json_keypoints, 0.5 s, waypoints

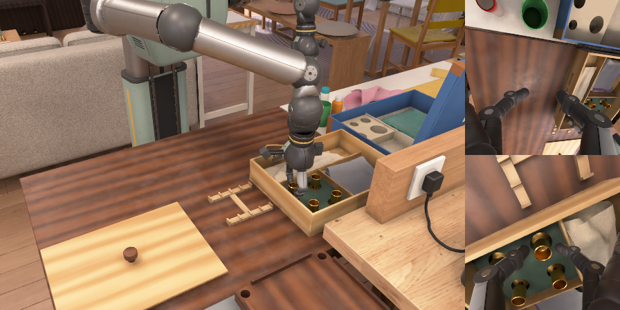R 621 -44 849, -8 5 -100, -86 49 10, 38, tips 0 -29 145, 23 103 129, 0 27 147, -23 102 129. L 396 230 979, 17 -11 -98, 98 -9 18, 40, tips 0 30 145, 23 -102 129, 0 -28 147, -23 -103 129. Base. Camera 1165 -716 1505, -63 54 -55, 65 76 0
{"right": {"points": [631.2, -49.5, 968.7, 646.0, -57.7, 846.4, 596.1, -29.3, 852.1], "thumb": [0.0, -28.7, 145.0], "index": [23.0, 102.8, 129.0], "middle": [0.0, 26.7, 146.5], "ring": [-23.0, 102.2, 129.3]}, "left": {"points": [375.4, 242.8, 1096.4, 424.9, 226.9, 984.2, 366.4, 232.1, 973.5], "thumb": [0.0, 29.6, 145.1], "index": [23.0, -102.3, 129.0], "middle": [0.0, -27.8, 146.5], "ring": [-23.0, -103.1, 128.6]}, "base": [0.0, 0.0, 0.000]}

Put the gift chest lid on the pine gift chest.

{"right": {"points": [625.9, -72.1, 1017.1, 640.8, -80.4, 894.8, 590.7, -51.9, 900.5], "thumb": [0.0, -29.1, 144.9], "index": [23.0, 102.1, 129.7], "middle": [0.0, 26.8, 146.4], "ring": [-23.0, 102.4, 129.1]}, "left": {"points": [375.4, 242.9, 1096.3, 425.2, 227.1, 984.2, 366.0, 232.4, 973.4], "thumb": [0.0, 29.6, 145.3], "index": [23.0, -102.3, 129.5], "middle": [0.0, -28.1, 146.4], "ring": [-23.0, -103.6, 128.9]}, "base": [0.0, 0.1, 0.001]}
